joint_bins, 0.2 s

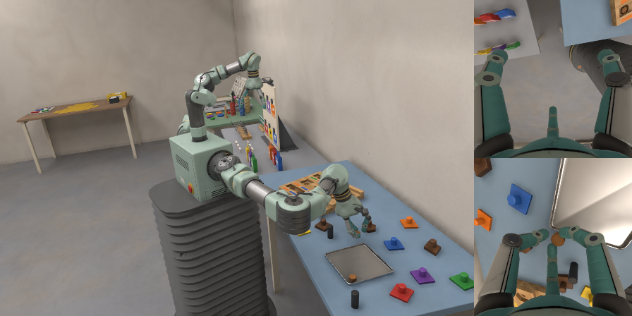R joints 111 95 -113 123 -141 97 36, 374 -527 898, 29 -21 -93, -76 54 -36, 22, tips 0 -16 146, 18 9 146, -18 9 146. L joints 140 36 -122 69 -103 133 -113, 502 316 1216, 0 0 -100, 0 -100 0, 142, tips 0 82 147, 71 -41 147, -71 -41 147. Torso joints 310. Base. Camera -462 -1268 1648, 42 83 -37, 86 -49 -11

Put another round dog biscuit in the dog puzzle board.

121 111 130 145 126 128 149 12 128 128 128 128 128 128 128 128 128 128 128 128 128 128 128 128 255 128 128 128 128 128 128 128 128 128 128 128 128 128
